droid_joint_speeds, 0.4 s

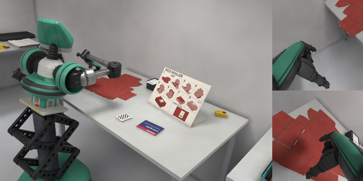R joints 103 18 -85 109 -124 94 -92, 485 59 128, 0 0 -100, 100 0 0, 72, tips 15 -12 123, 15 105 124, 6 44 74, -10 40 66, -21 39 60. L joints 5 51 44 124 64 -98 3, 413 447 149, 0 -1 -100, -100 2 0, 71, tips 15 12 123, 15 -104 124, 6 -44 74, -10 -40 66, -21 -39 60. Torso joints 177. Base. Camera -775 -1327 858, 73 55 -42, 62 -78 6

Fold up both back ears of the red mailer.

[0.00, 0.00, 0.00, 0.00, 0.00, 0.00, 0.00, 0.25, 0.000, 0.000, 0.000, 0.000, 0.000, 0.000, 0.000, 0.000, 0.000, 0.000, 0.000, 0.000, 0.000, 0.000, 0.000, 0.34, -0.02, -0.43, -0.18, 0.14, 0.11, -0.19, 0.26, 0.000, 0.000, 0.000, 0.000, 0.000, 0.000, 0.000, 0.000, 0.000, 0.000, 0.000, 0.000, 0.000, 0.000, 0.000, 0.000, 0.000, 0.000, 0.000]
